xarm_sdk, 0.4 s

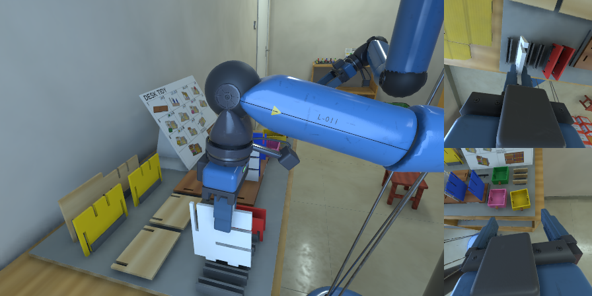R 304 -473 1060, 72 26 -64, 34 -94 1, 94. L 349 287 976, 8 2 -100, 17 -99 -1, 10. Base. Camera 188 583 1267, 43 -80 -42, -89 -46 -4
right.set_servo_cartesian([303.9, -473.1, 1059.6, 179.4, -49.9, 20.4])
right.set_gripper_position(850)
left.set_servo_cartesian([348.6, 287.0, 976.1, -179.7, -4.8, 9.6])
left.set_gripper_position(92)
base.move(0.0, 0.0, 0.0)

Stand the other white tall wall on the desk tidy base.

right.set_servo_cartesian([304.2, -473.4, 1059.7, 179.4, -49.9, 20.3])
left.set_servo_cartesian([381.2, 198.7, 1009.1, -180.5, -5.1, 9.7])
left.set_gripper_position(0)
base.move(0.0, -0.1, 0.0)
